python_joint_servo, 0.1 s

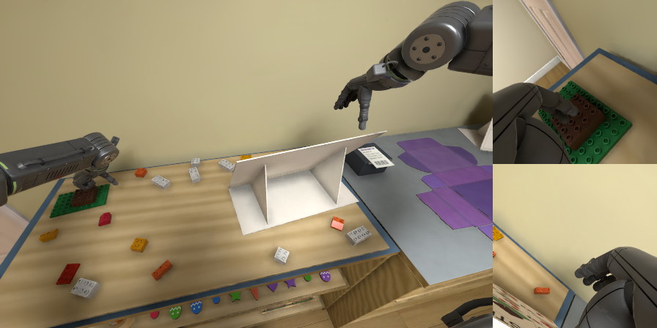R joints -10 123 19 108 104 -53 32, 503 -349 335, 0 0 -100, 100 0 0, 81, tips 13 -10 103, 18 89 104, 3 90 105, -11 90 102, -24 88 86. L joints 95 34 -122 63 69 -74 124, 653 370 82, 17 -1 -99, -12 -99 -1, 78, tips 13 6 104, 20 -84 105, 5 -85 105, -8 -33 54, -18 -32 48. Torso joints 671. Base. Head -12 43. Camera 135 -17 567, 72 -15 -68, -20 -98 0
right.servo_j([-0.177, 2.144, 0.324, 1.884, 1.810, -0.921, 0.560])
right.gripper.move(0.081)
right.move_thumb(0.013, -0.010, 0.103)
right.move_index(0.018, 0.089, 0.104)
right.move_middle(0.003, 0.090, 0.105)
right.move_ring(-0.011, 0.090, 0.102)
right.move_little(-0.024, 0.088, 0.086)
left.servo_j([1.667, 0.594, -2.134, 1.098, 1.196, -1.300, 2.162])
left.gripper.move(0.078)
left.move_thumb(0.013, 0.006, 0.104)
left.move_index(0.020, -0.084, 0.105)
left.move_middle(0.005, -0.085, 0.105)
left.move_ring(-0.008, -0.033, 0.054)
left.move_little(-0.018, -0.032, 0.048)
torso.move(0.671)
base.move(0.000, 0.000, 0.000)
head.move(-0.204, 0.743)

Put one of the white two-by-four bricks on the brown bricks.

left.servo_j([1.701, 0.499, -2.132, 1.146, 1.211, -1.278, 2.006])
left.move_thumb(0.012, 0.006, 0.104)
left.move_little(-0.018, -0.033, 0.050)
